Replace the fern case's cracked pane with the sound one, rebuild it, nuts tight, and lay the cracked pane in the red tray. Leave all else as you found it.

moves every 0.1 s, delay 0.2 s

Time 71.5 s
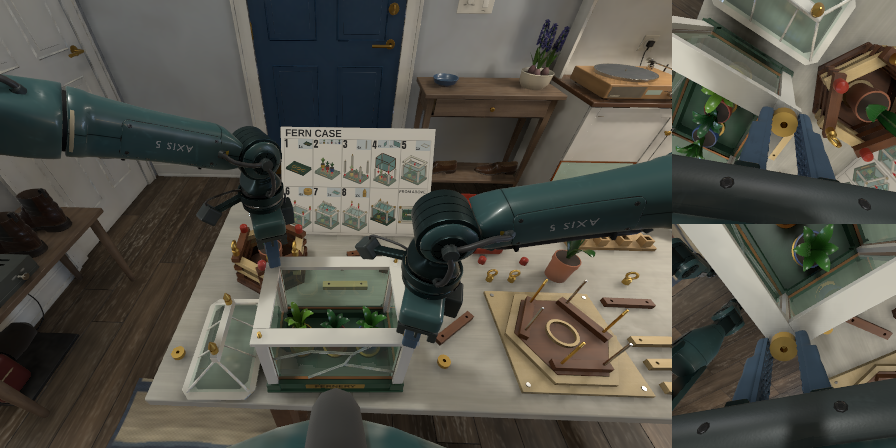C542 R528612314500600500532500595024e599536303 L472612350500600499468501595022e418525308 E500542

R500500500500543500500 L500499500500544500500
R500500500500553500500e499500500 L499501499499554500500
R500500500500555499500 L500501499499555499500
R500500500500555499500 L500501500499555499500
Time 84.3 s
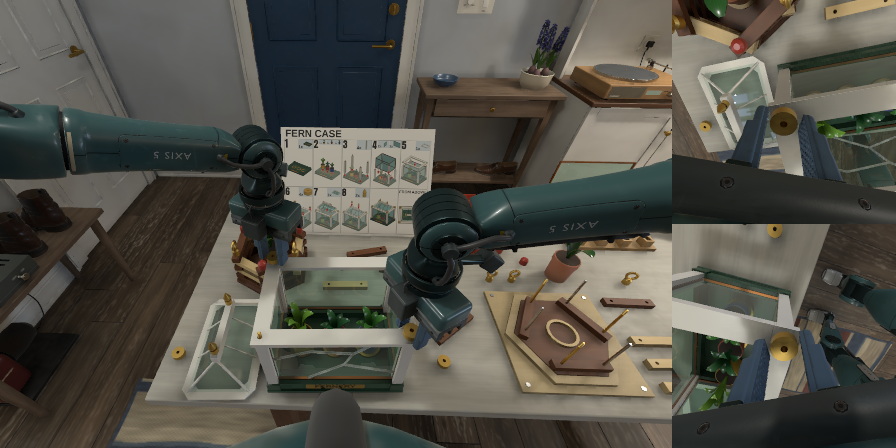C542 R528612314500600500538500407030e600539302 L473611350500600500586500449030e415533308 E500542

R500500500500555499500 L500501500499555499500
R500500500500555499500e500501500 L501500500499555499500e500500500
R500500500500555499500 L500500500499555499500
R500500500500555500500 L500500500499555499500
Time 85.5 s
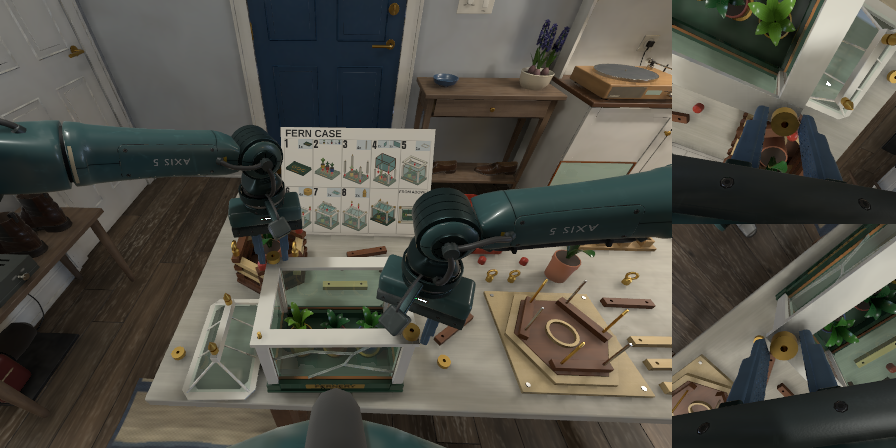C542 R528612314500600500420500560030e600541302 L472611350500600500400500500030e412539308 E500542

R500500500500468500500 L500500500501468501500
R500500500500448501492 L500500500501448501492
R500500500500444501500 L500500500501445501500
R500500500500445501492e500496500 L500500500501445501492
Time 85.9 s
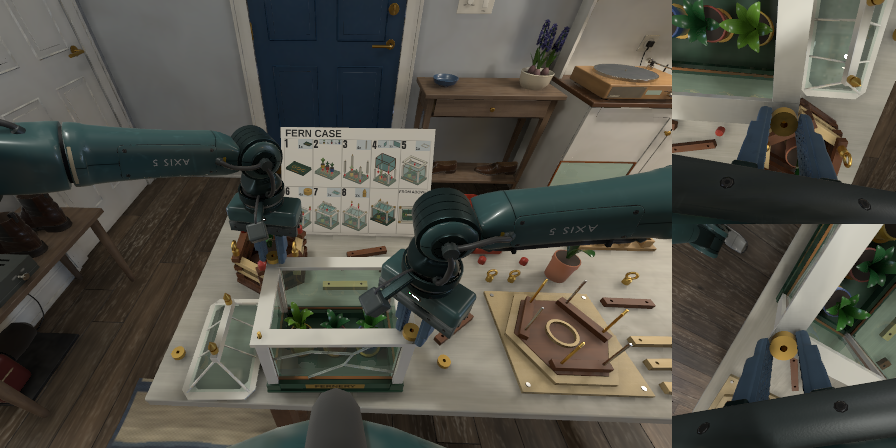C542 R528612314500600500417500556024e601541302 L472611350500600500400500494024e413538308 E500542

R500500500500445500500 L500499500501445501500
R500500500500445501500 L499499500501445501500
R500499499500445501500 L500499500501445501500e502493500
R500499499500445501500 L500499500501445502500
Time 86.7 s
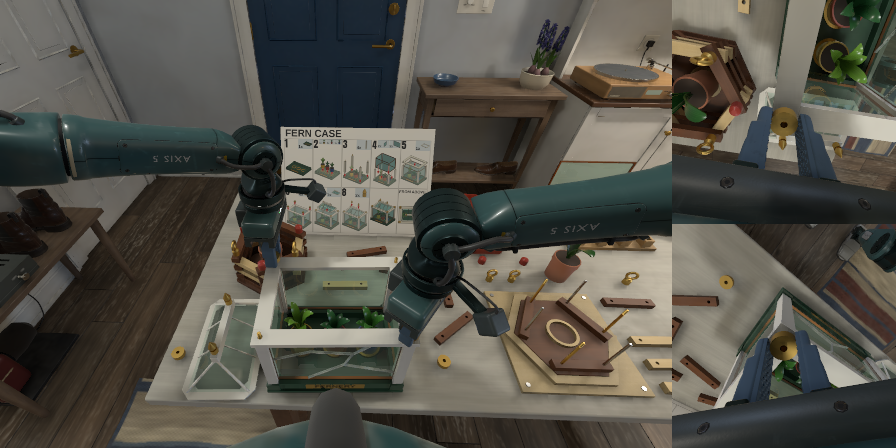C542 R528612314500600501444501417024e600539302 L472611350500600500505500400024e414535308 E500542

R500499499500445501500 L500499500501445501500
R500499500500445500500e498496501 L500498500501445502500e503493500
R500499500499445500500 L500498501501444502500
R500499500499445500500 L500498501501444502500
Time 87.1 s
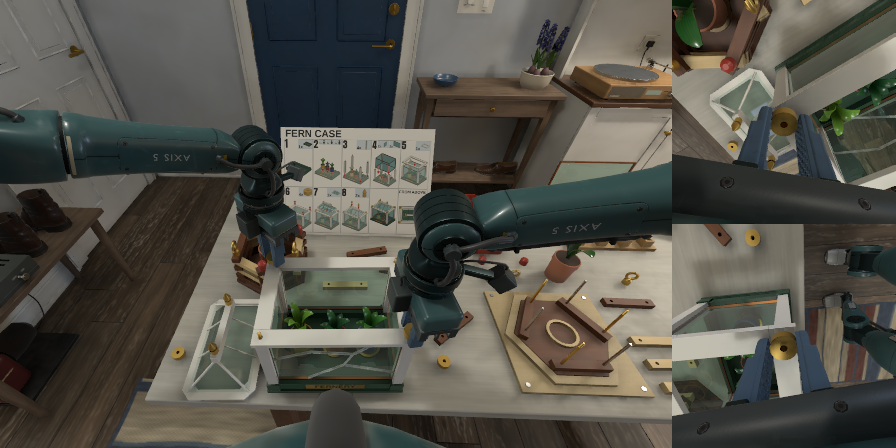C542 R528612314500600500523501403024e600539302 L472611350500600500577499436024e414534308 E500542

R500499500500445501500 L499498500502445502500
R500499500500445501500e499496500 L499498500502445502500e503492500
R500499500500445500500 L500498500501445501500
R500499500500445500500 L500500500500445501500
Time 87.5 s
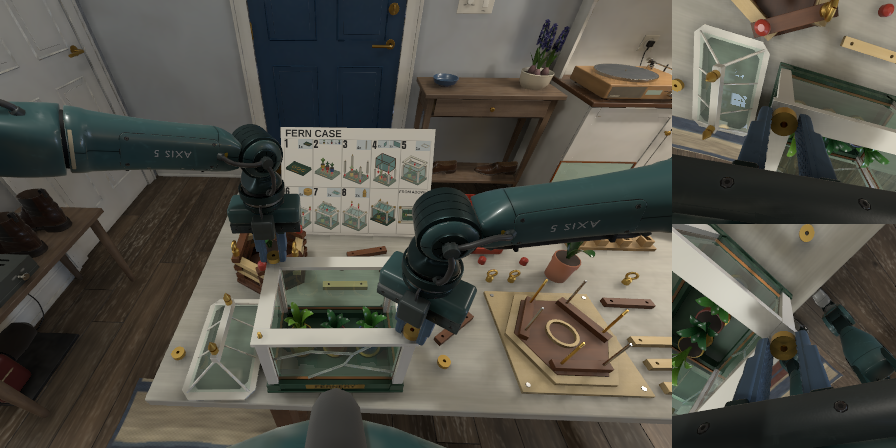C542 R528612314500600500592500461024e600537302 L472611350500600500597500525024e415531308 E500542

R500499500500445501500 L500500500501445501500
R500499500500445501500 L500499500501445501500e504492500
R500499500500445501500 L500500499501445501500
R500500500500445500500e498495501 L500500500501445501500
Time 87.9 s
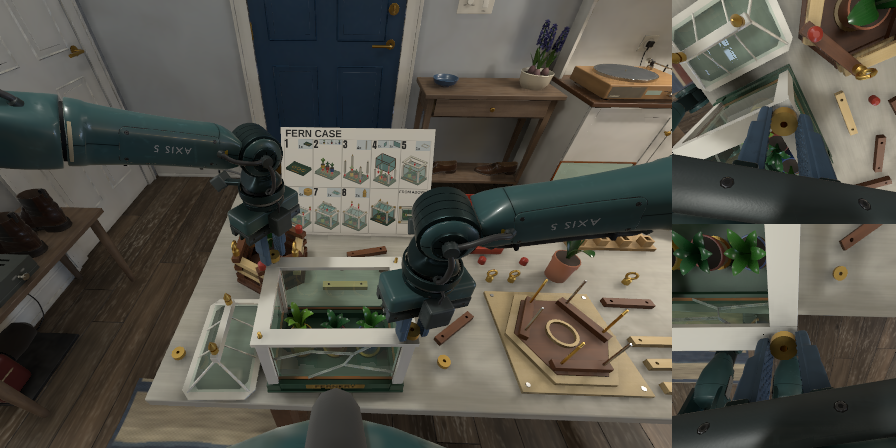C542 R528611314500600500591500542024e600537302 L472610350500600500546500589024e416528308 E500542

R500500500500449500500 L500500500501449500500
R500499500500468500500 L500499500500468500500
R500500500500488500500
hold
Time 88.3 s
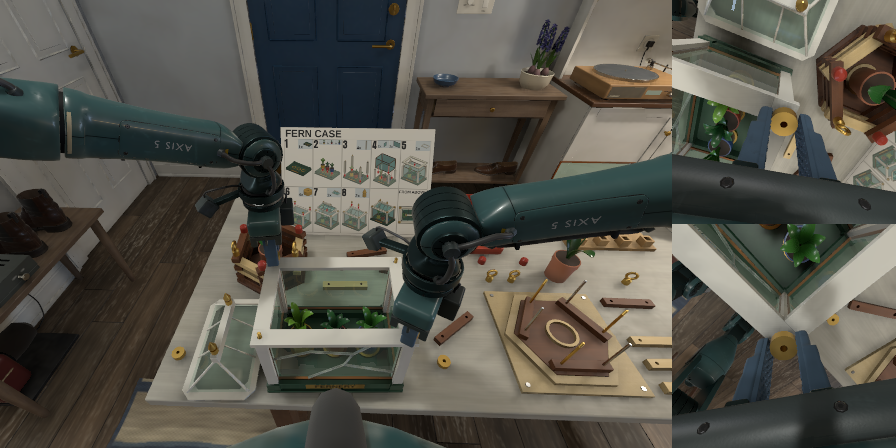C542 R528611314500600500542500591024e599536303 L472611350500600500478500597024e417526308 E500542

hold
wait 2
L500501500
hold
hold
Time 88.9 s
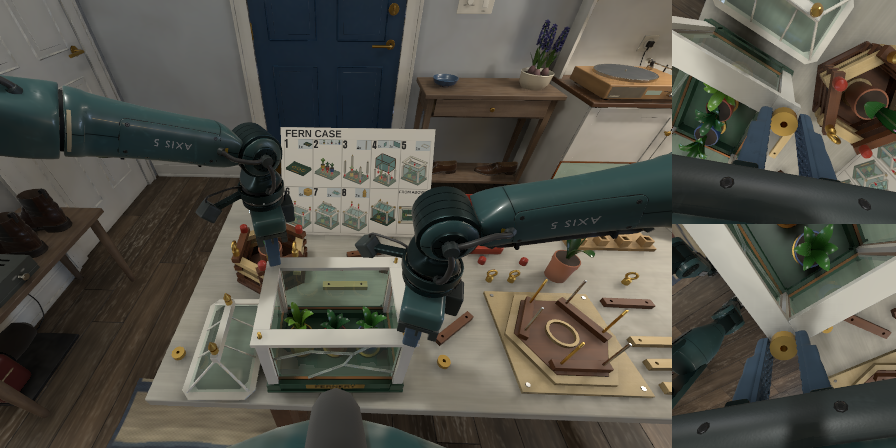C542 R528611314500600500532500595024e599536303 L472610350500600500468500595024e418526308 E500542

hold
R500492500500501500500 L500495500
R500484500500504500500 L499490500
R500474500500519500500 L495489500500501500500
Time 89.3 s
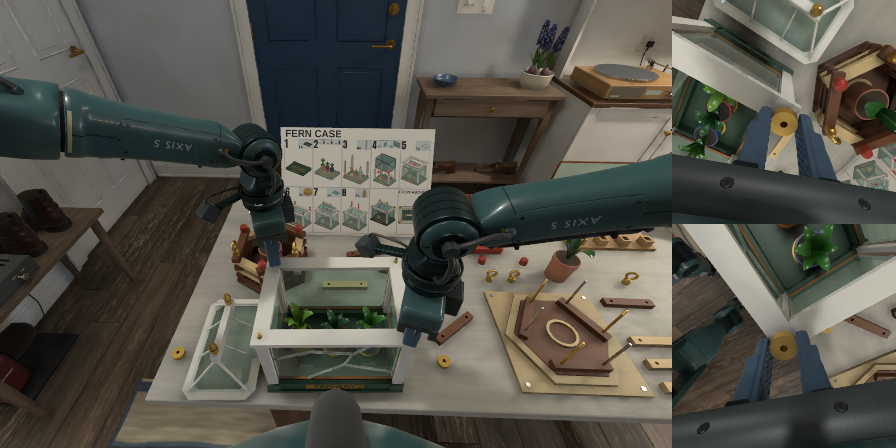C542 R528610314500600500532500595024e599535302 L472610350500600500469500595024e418525308 E500542

R501468501500535500500 L490492499500502500500
R506468501500544500500e507481491 L484497497500503500500
R513472500500548499500e510483488 L479502497500504500500
R522479501500549499500e517489483 L474510497500504500500
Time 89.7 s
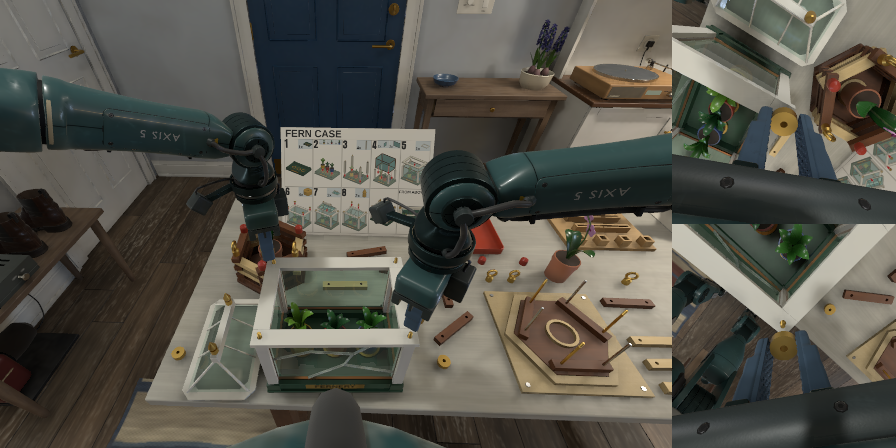C542 R529597314500600500571500571024e602529300 L468607350500600500471500596024e414524306 E500542

R529488502500549500500e524495478 L471517496499504500500
R534497501499549500500e525501476 L469520495499504500500
R535504501499549499500e524504476 L470520495500504500500
R531511501500550499500e519505479 L469520495500503500500
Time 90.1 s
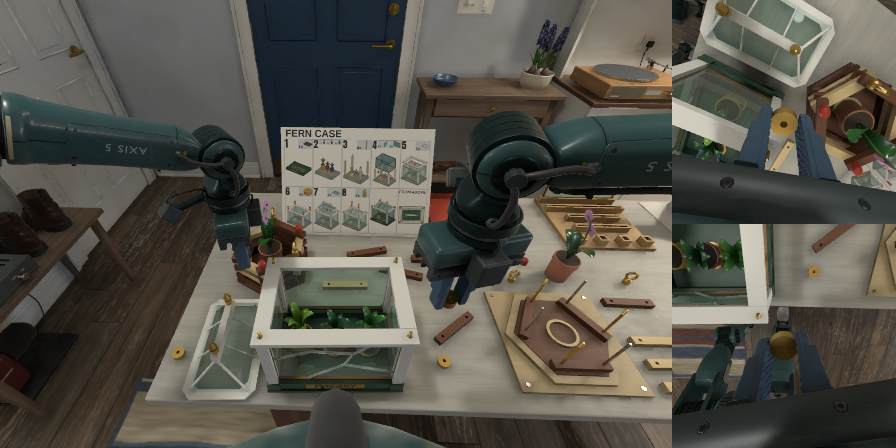C542 R539591314500600500599500513024e609526293 L458612349500600499477501597024e407526303 E500542

R525517501500550499500 L469520496500503500500e479514489
R518524501500550499500 L469520495500504500500e480516489
R512529500500550499500 L470521495500504500500e480519488
R507534500500549499500 L471522496500504500500e481520487
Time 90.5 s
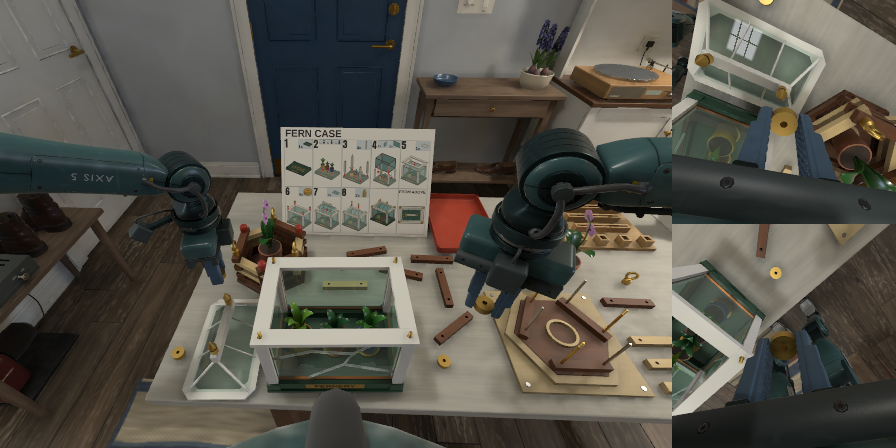C542 R552599315500600500575500434024e619530283 L442621346500600500483500599024e396532298 E500542

R503539500501549499500 L471523496500504501500e485518489
R501542499501550499500 L473525496500504501500e490513492
R500542499500551500500 L477527497500504500500
R500543500500551500500 L481530497500505500500
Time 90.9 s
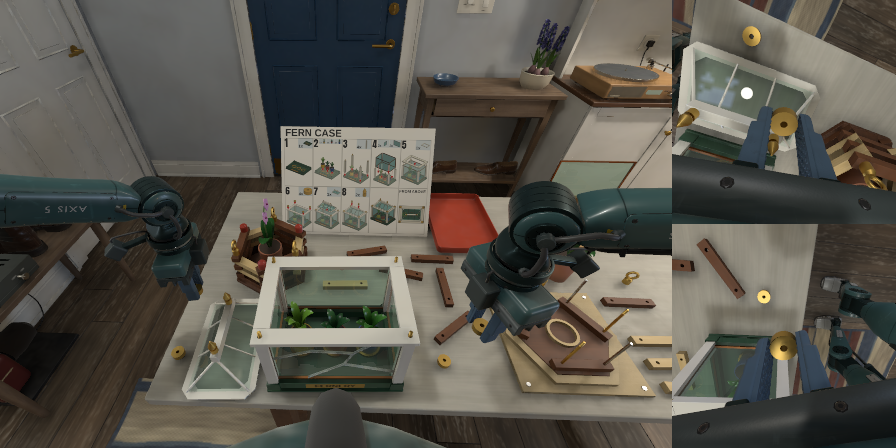C542 R554613315501600500519500402024e619534284 L431630345500600500488500599024e391539294 E500542

R500542500501551499500 L483531497500505500500
R500542499501551499500 L487532498500504500500e498523496
R500542499501551500500 L490531498500503500500
R500543499500551500500 L494528498500503500500
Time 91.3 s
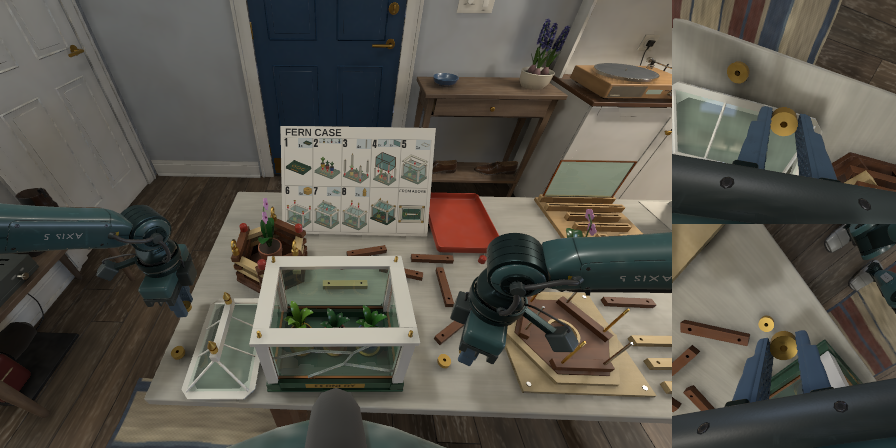C542 R554634315500600500437500422024e616546289 L423645344500600500496500600024e389548292 E500542

R500542499500549500500 L498522500501503500500
R500536500501542499500 L499516500
R500529500501533499500e494518502 L499513500500501500500
R500521500500519500500e495510503 L500510500
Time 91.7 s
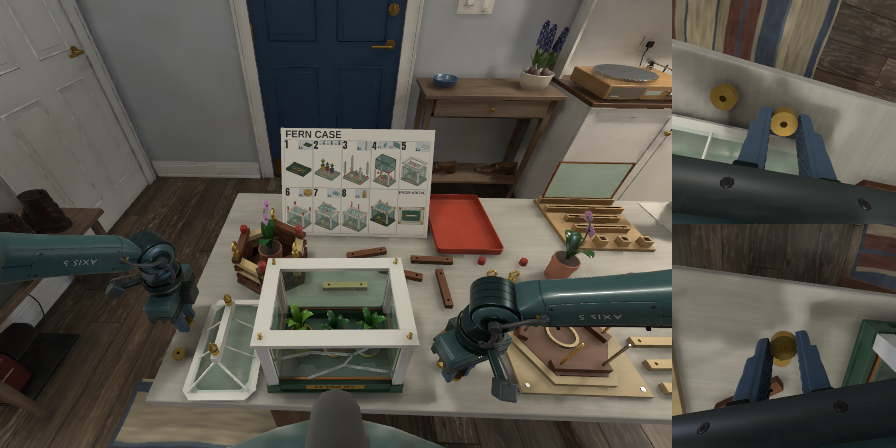C542 R554651315500600500403500476024e613556290 L421656344500600500499500600024e390554292 E500542

R500515499 L501507500
R500508499 L500504500
R500503500
L500501500
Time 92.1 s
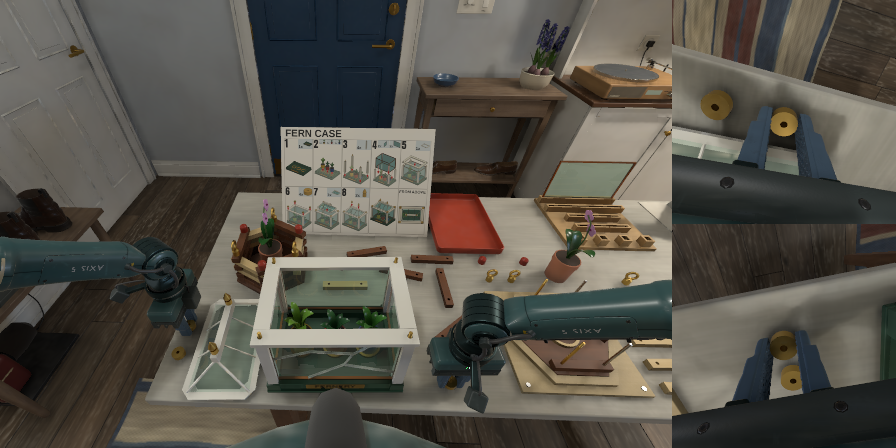C542 R554660315500600499400500499024e611562291 L421659344500600500500500600024e392557293 E500542

hold
hold
R500501500500500500517 L500501500500500500516
hold
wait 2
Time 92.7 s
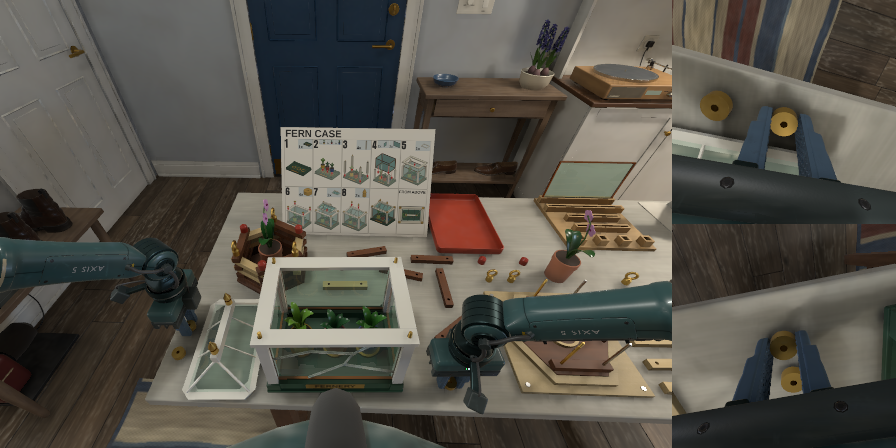C542 R554660315500600500400500499031e611562291 L421659344500600500500500600028e392557293 E500542

hold
hold
R500497501500500500504 L500495500500501500492
R500492501 L500487500500502500500
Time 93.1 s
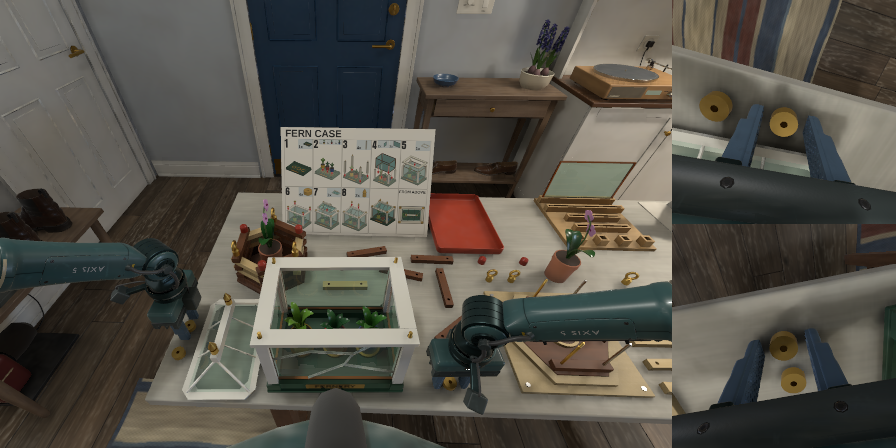C542 R554660315500600500400500499041e611562291 L421659344500600500500500600040e392557293 E500542

R500489500500499500500 L500483500500506499500
R500489500 L502484499500512497494
R500487500500497500500 L503486498500516496500
R500483500500494500500 L503487497500518497500
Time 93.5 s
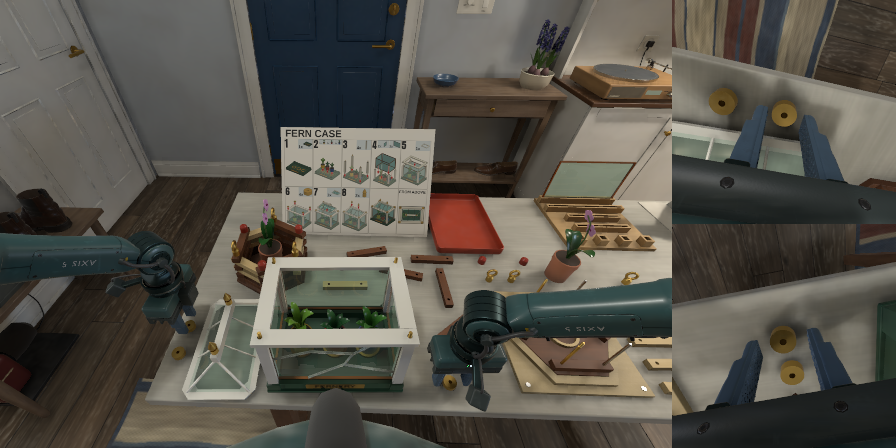C542 R554656315500600500400500498045e612560290 L421653344502600500510500600026e389554292 E500542

R500479500500492500500 L504488496500519497500
R500478500500492500500 L505488495500518496500
R500477501500491500500 L507489494501518496500e495492496
R500477501500490500500 L507489494501518497500
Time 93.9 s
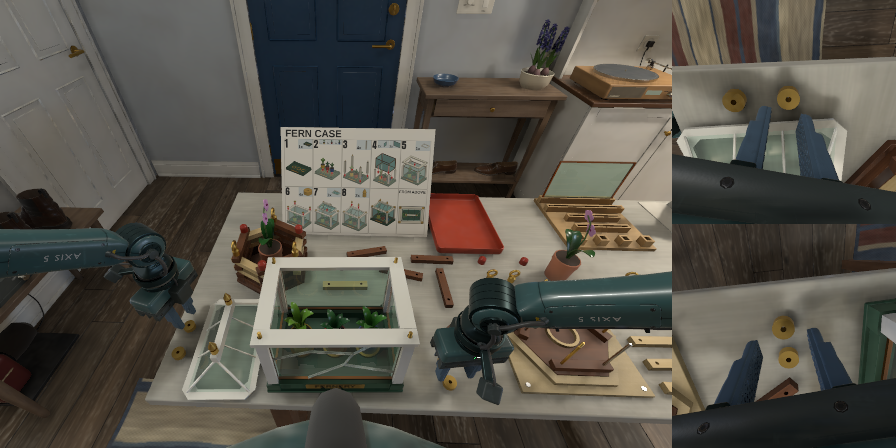C542 R554647315500600500401500488045e614556289 L423648342506600500537498593026e386551289 E500542

R501477500500490500500 L507489494501518497500
R500476500500491500500 L507489494501517496500
R499476500500491500500e504484498 L507489493502517496500
R499477500500490500500e502485499 L507489493502518497500
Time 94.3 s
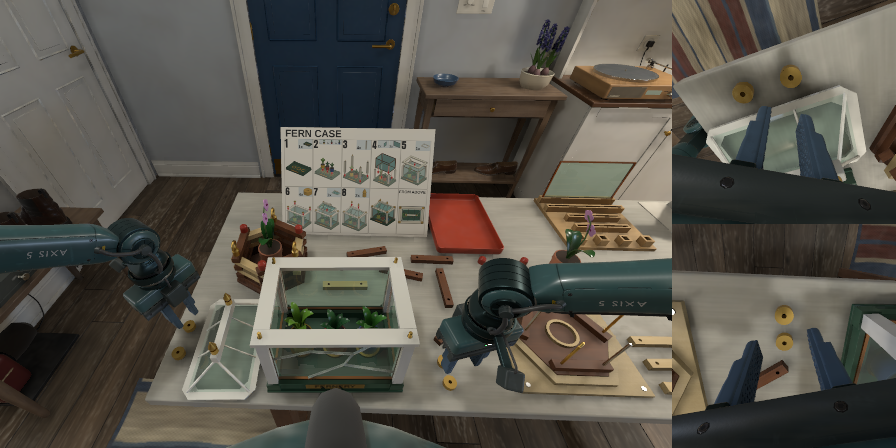C542 R554637315500600500404500473045e617551287 L426643339511599500561494579026e384548287 E500542

R499477500499490500500 L506489494502518497500
R498476501499490500500 L507489494502518496500
R497476501500489500500 L507489494502518496500
R496477500500489500500 L507489493503517497500
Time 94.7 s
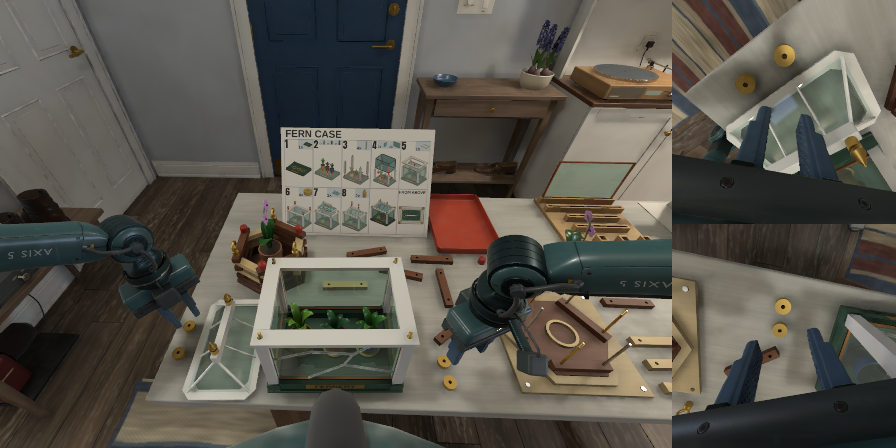C542 R554628315500600500408500461045e618546287 L429638337515599500577489562026e382547284 E500542

R494478500500489500500 L507489493503517497500
R491479500500489500500 L506489494503518496500
R489479500500488500500 L507489494503518496500
R489479500499488500500 L507489493503517497500
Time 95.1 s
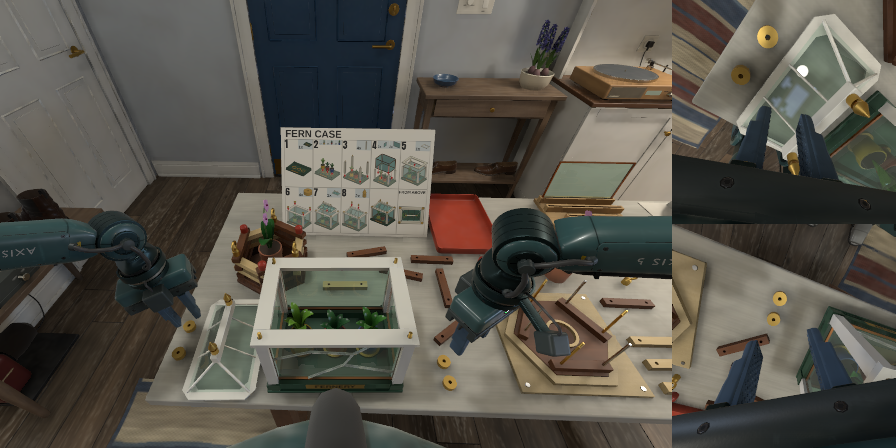C542 R551617315500600500417500444045e617541287 L432633333520598500592481535026e379546280 E500542

R487480500500488500500 L507489493504517497500
R484483500500489500500 L507489494504517496500
R481485500500489500500 L507489494504517496500
R481486501500488500500e488489512 L507489493504518496500
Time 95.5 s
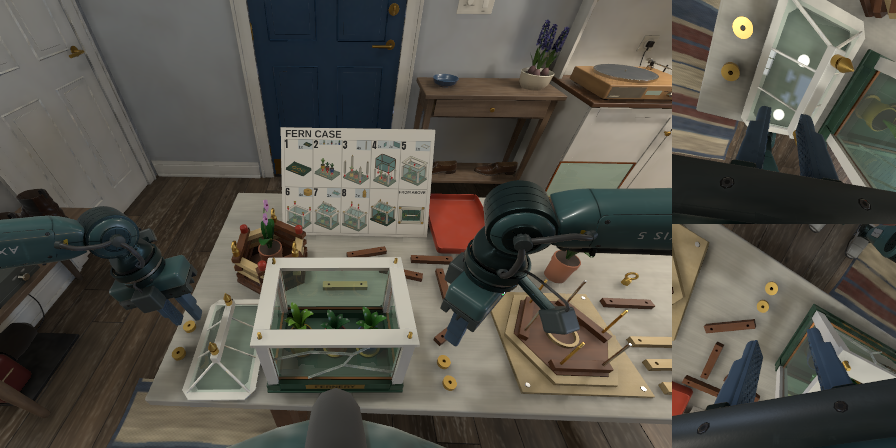C542 R545608315500600500429500430045e614537290 L435628330524597500597476509026e377545277 E500542

R481487500500488501500 L507489493504518497500
R479489500500489500500 L507489494505517497500
R478490500500490500500 L507489494505517496500e496495495
R478492499499490500500 L506489494505517496500
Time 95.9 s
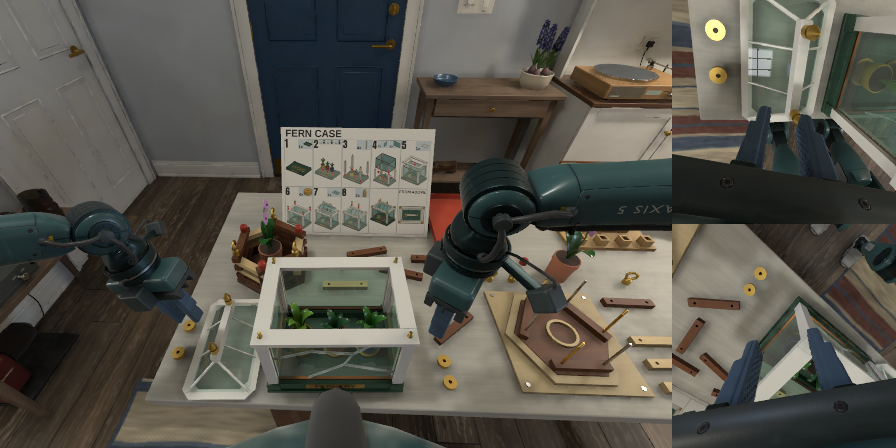C542 R538603315500600500441500419045e610534294 L438623328528596500595473484026e376544275 E500542

R478492500500490500500 L507489494505517497500
R477493500500490500500 L507489493506517497500
R477493500500490501500 L507489493506517496500
R477494499500490501500 L507488493506517496500
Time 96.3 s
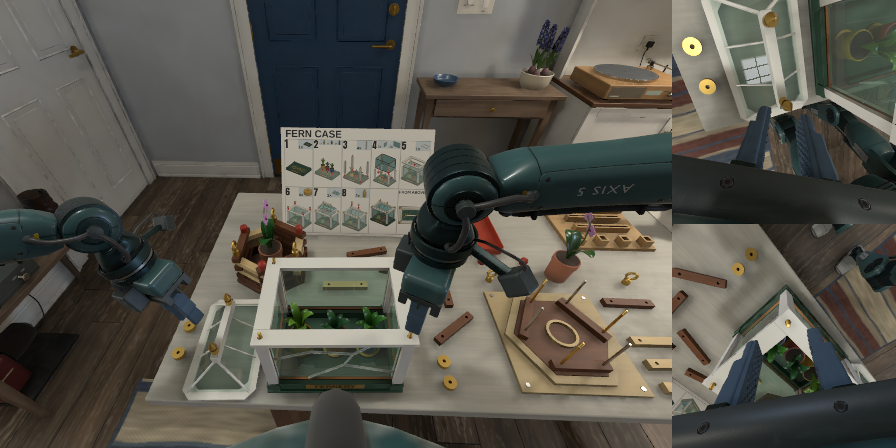C542 R528599314501600500454500411045e602532301 L441619325532595500586471458026e374543273 E500542

R477494499500491500500 L507488494506516497500
R476494500500491500500 L507489494506516497500
R476494500500490500500 L506489494506517496500
R477494499500490500500 L507489493506517496500
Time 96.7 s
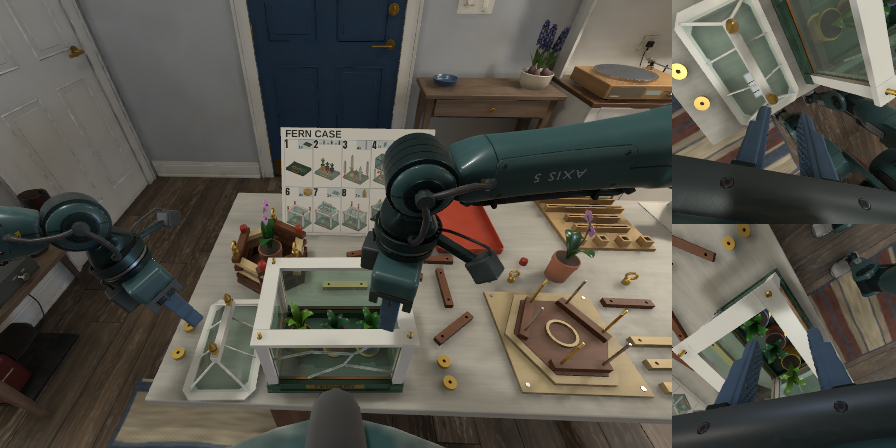C542 R516596314500600500469500405045e590530307 L444613321537593501568473432026e372542269 E500542

R478494499500490501500 L507489493507516496500
R479496500500491501500e481497506 L507488494507516497500
R482500500500491500500e482496505 L507488494507516497500
R485503500500491500500e486499504 L507489493508516496500
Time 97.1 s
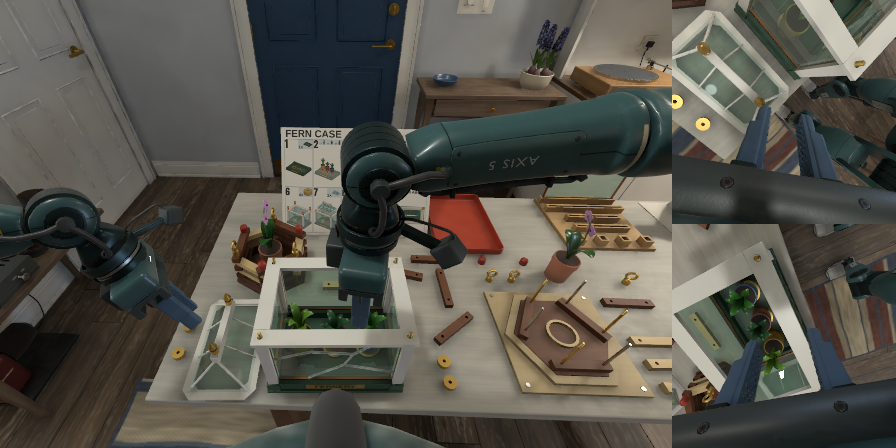C542 R506593314500600500484500401045e581529310 L447608319542591501548479415026e371542267 E500542

R487504500500491500500e488503504 L506489494508516496500e498496494
R489505500500492500500 L507488494508516497500
R492505500500494500500 L507489494508516497500
R496504500 L506490493507515497500
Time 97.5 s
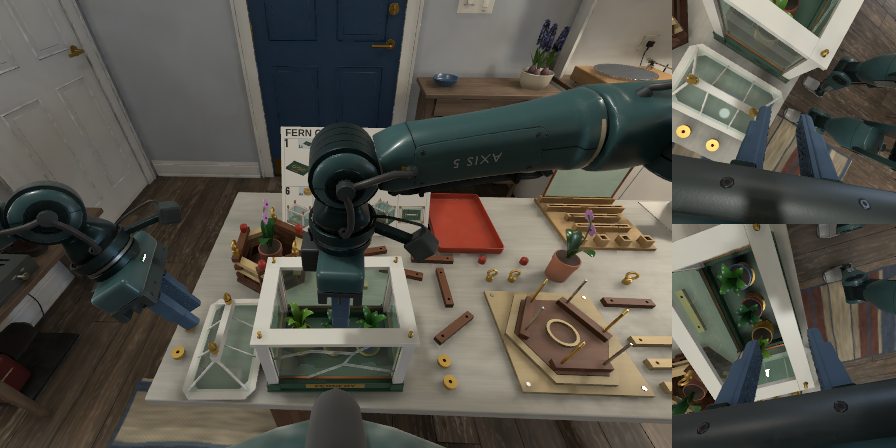C542 R500595314500600500497500400045e574529312 L450602316546589501524489404026e370541264 E500542

R499504500500499501500 L506490494507513497500
R500504500 L505491496506511497500
R501503500 L504495497504508498500
hold
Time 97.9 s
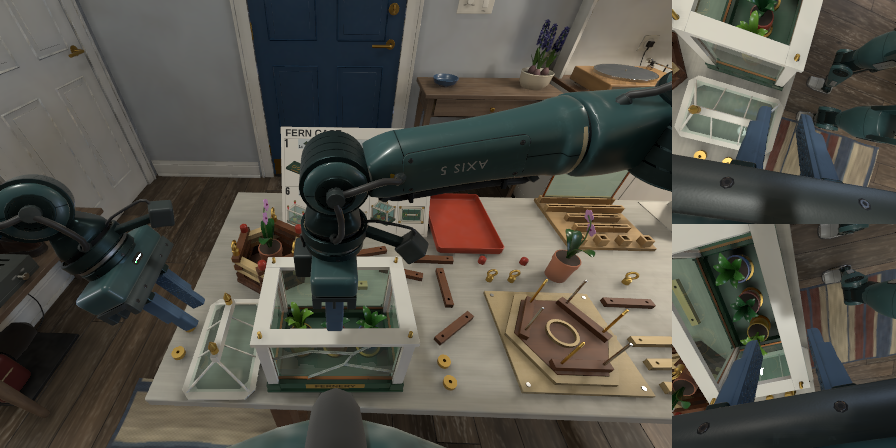C542 R499596314500600500500500400045e574530313 L452598313549587501506498400026e370541263 E500542

hold
hold
R500507499
R499516499
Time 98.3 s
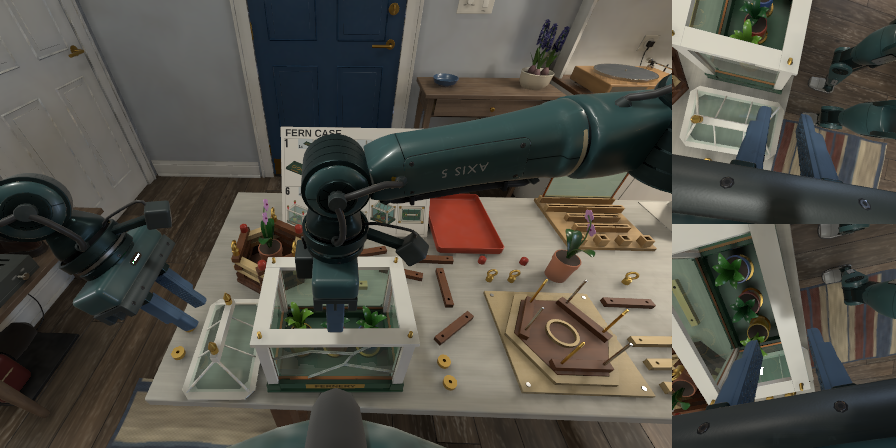C542 R499597314500600500500500400045e574531313 L453598313550587501501500400026e370541262 E500542

R499527499
R499534499
R499532499 L500499500
R500526500
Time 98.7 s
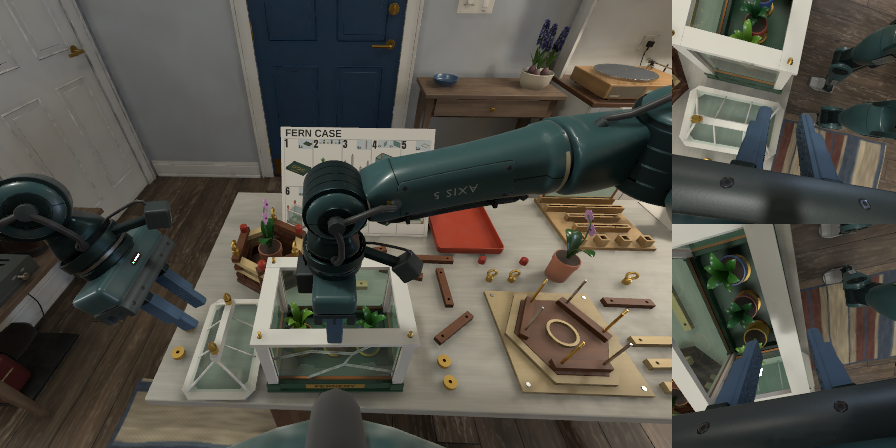C542 R499608313500600499500499400045e573537314 L453598313550587501501500400026e370541262 E500542

R500520500
R500515500
R500508500
R500503500
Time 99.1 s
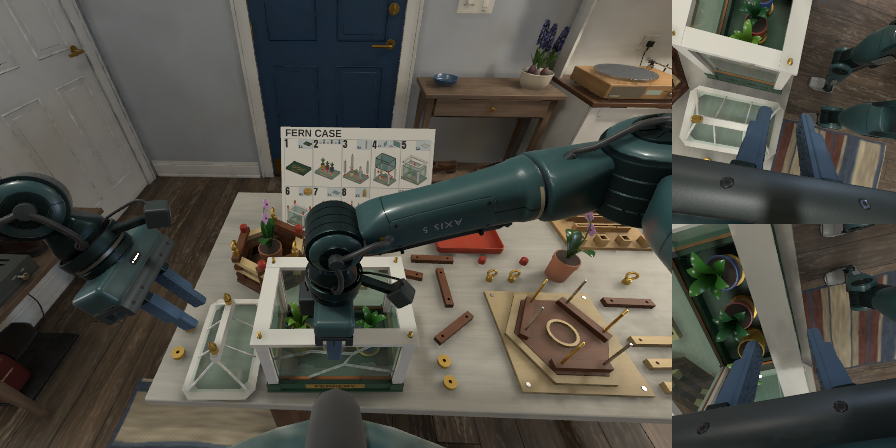C542 R499616313500600500500500400045e572541314 L453597313550587501501500400026e370541262 E500542

hold
R500500500500499500492
hold
R500500500500500500492
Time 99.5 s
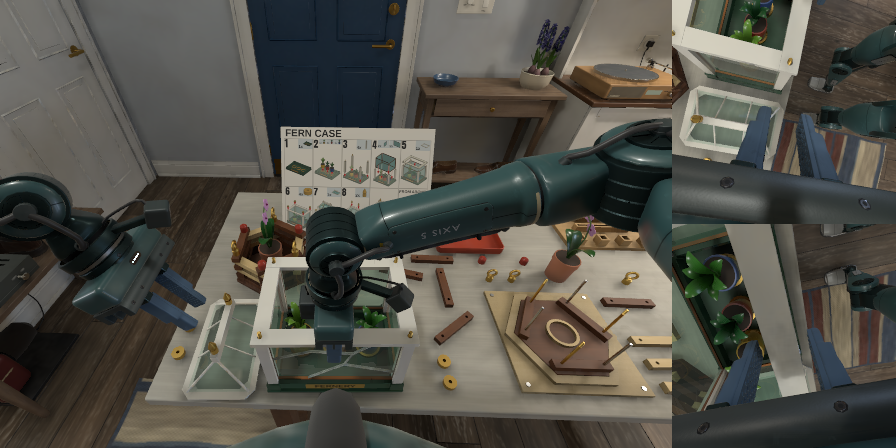C542 R499618313500600500500500400044e571543314 L453597313550587501501500400026e370541262 E500542

R500500500500500500492
R500500500500500500492
R500500500500500500492
hold
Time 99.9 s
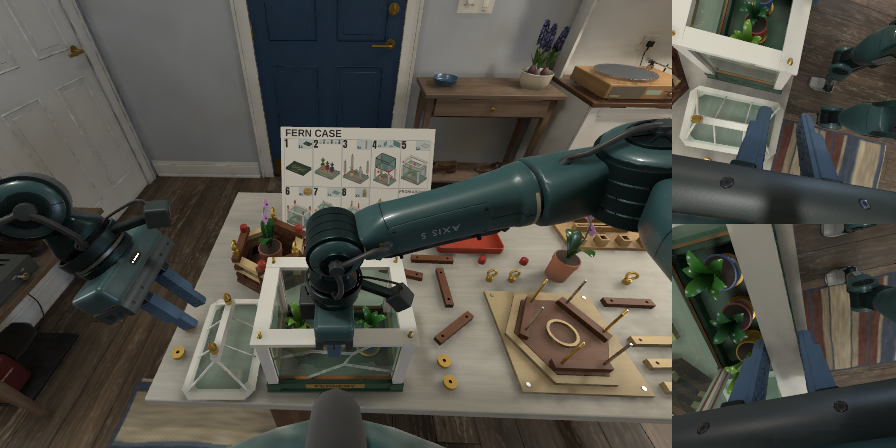C542 R499618313500600500501500400026e571543314 L453597313550587501501500400026e370541262 E500542

hold
R500499500500500500492
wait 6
R500492500
R500485500 L501500500
R500480500 L507501500
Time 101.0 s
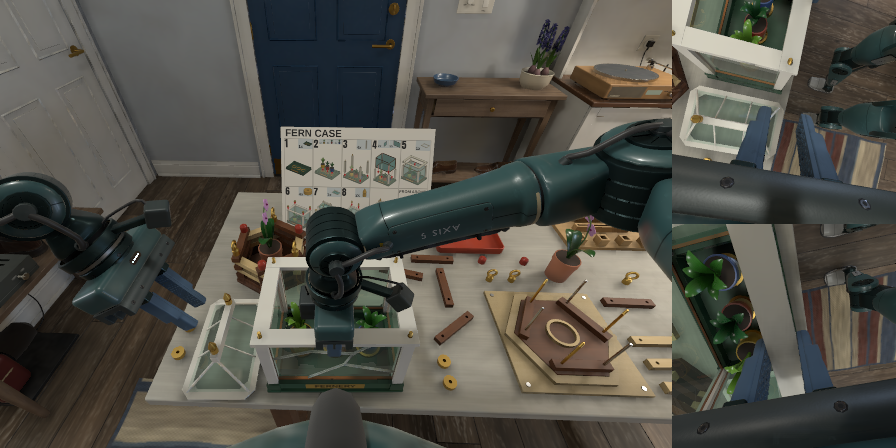C542 R499617313500600499501499400026e572542314 L453597313550587501501500400026e370541262 E500542

R503478500 L515501500
R515478502 L522501500
R530481503 L526500500
R543487504e539489486 L531500500
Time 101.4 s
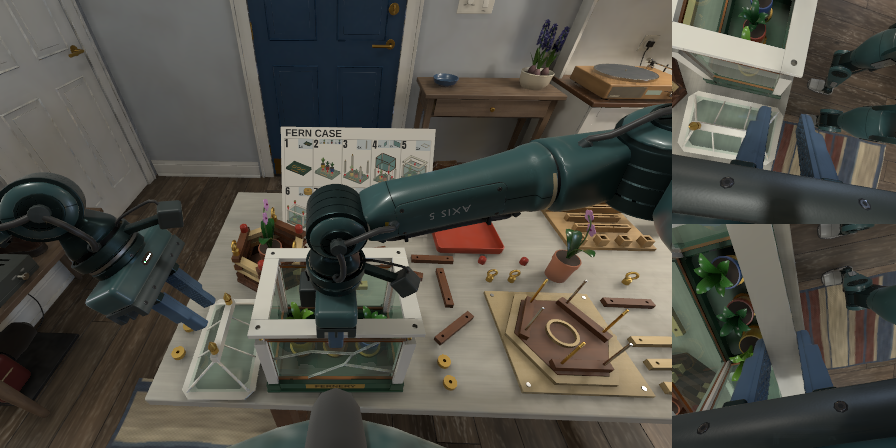C542 R502608313500600499501499400026e576538313 L459598313550587500501500400026e372541267 E500542

R550494504e545491481 L534501500
R553497504 L535502500
R553497504 L535502501501500501500
R553496504 L535501501e524493531
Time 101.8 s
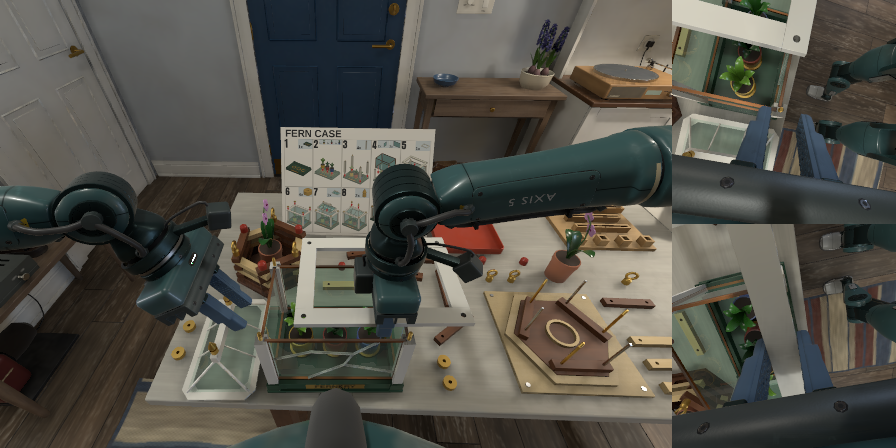C542 R522605315499600499501499400026e596535305 L473598313550586500501500400026e378540279 E500542

R553496504 L535501500
R553497505501501499500 L535501501
R552497505 L534502501
R552496505 L529506500
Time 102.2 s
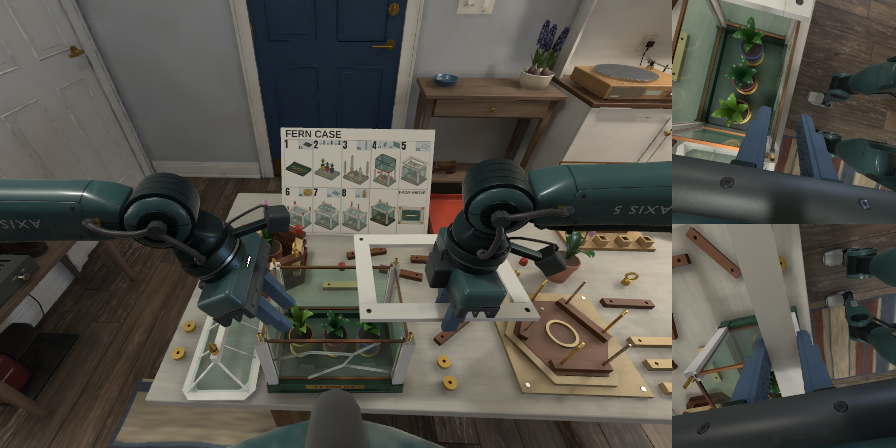C542 R546605317499600499501499400026e614536290 L488599313550587500500500400026e390538293 E500542

R553496504 L521510500
R552496504 L514511500
R549496504 L510510499
R540497504 L505508500
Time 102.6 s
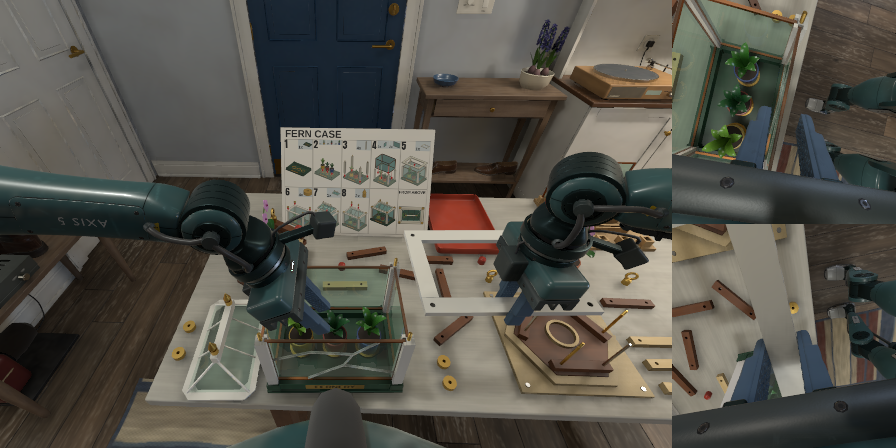C542 R566604319499600499501499400026e624537276 L498602313550587500500500400026e397539299 E500542

R529497503 L501506500
R515498501
R504498500
L500500500
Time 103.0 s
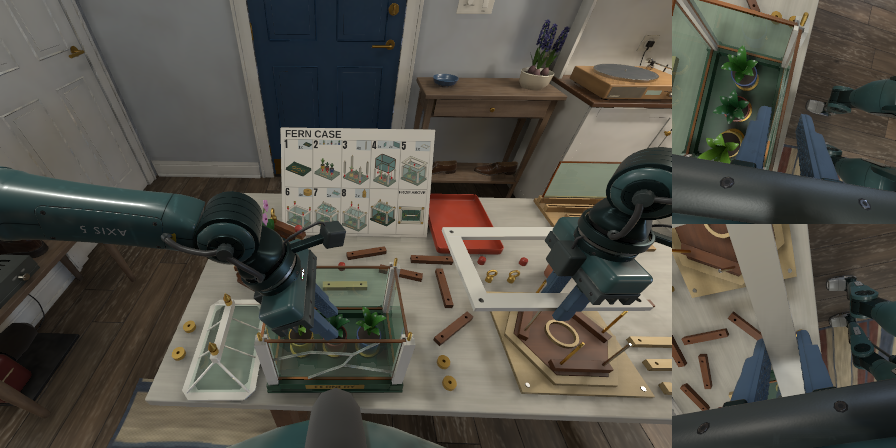C542 R582603320500600499500499400026e631540263 L500606313550587500500500400026e400541301 E500542

hold
R500499501502500500500
hold
L500505499e502499501
R499498500e499496500 L502514499
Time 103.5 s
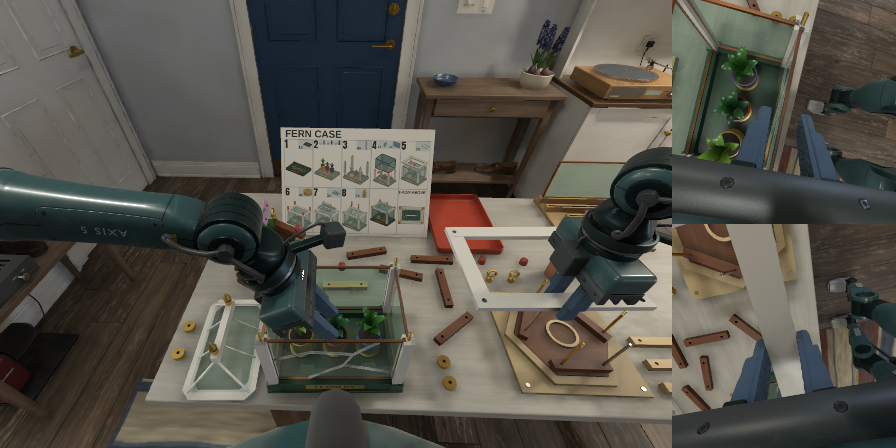C542 R582603320500600499501499400026e631540263 L500606313550587500500500400026e400541301 E500542

L503521499
L502525499
L501526499
L500523499
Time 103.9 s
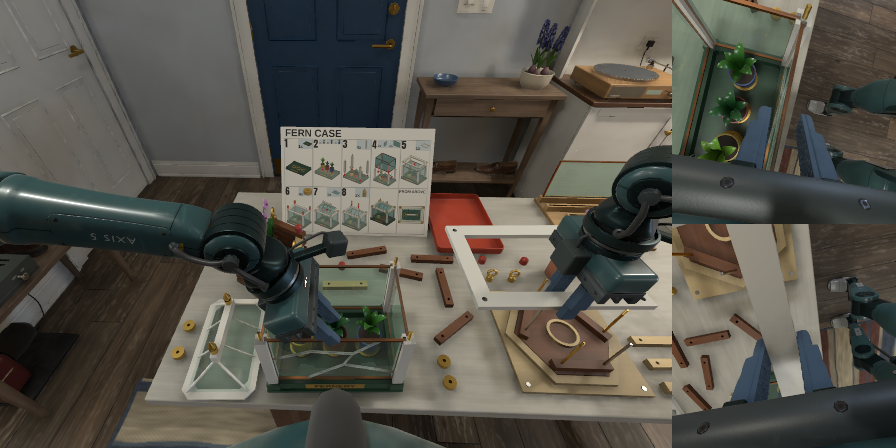C542 R582602320500600500500500400026e631538263 L501610313550586500500500400026e401543302 E500542

L500520500501501501500
L500518500
L500513499500500500500
L499506500
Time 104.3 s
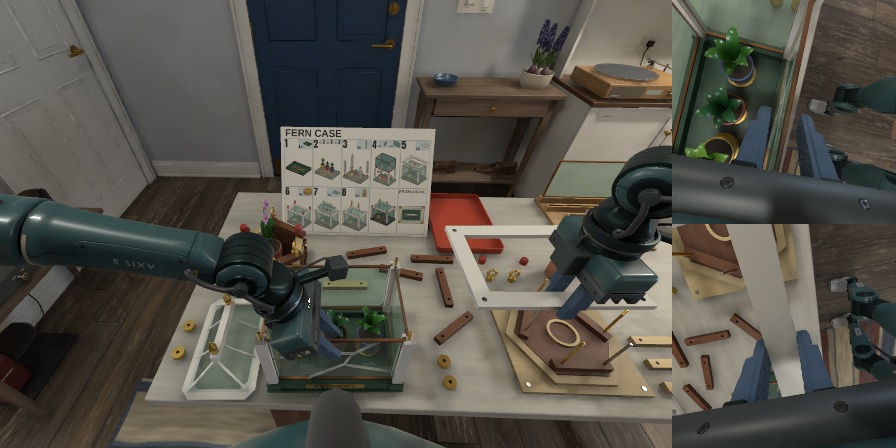C542 R582602320500600499500499400026e631538263 L502622313550587500500501400026e404550303 E500542

hold
hold
L500500500500500500492
hold
